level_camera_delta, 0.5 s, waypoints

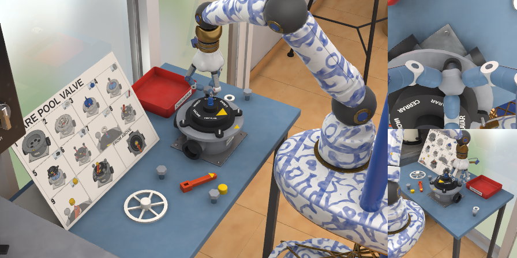R 40 1069 1446, 0 100 0, 100 0 -8, 24, tips 0 -20 132, 17 10 132, -17 9 132. Base. Camera 1195, 0 64 76, 100 0 0

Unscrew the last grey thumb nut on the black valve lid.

R500499500500369500484t500506497i490494494m511495494 B500500500
